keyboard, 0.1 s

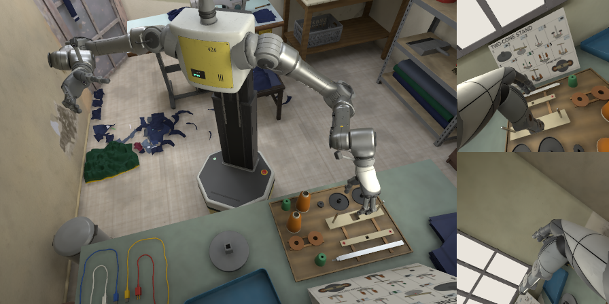R -468 497 653, 82 -7 -57, -57 5 -82, 104, tips 9 -10 133, 25 112 135, 7 113 135, -11 113 131. L 371 921 463, -17 98 -8, -36 1 93, 73, tips 11 -7 134, 26 -95 135, 6 -96 135, -10 -44 71. Base. Camera 1104, -7 79 61, 100 9 0

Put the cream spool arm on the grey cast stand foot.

L> d12 f20 w3 i1 e2 l3
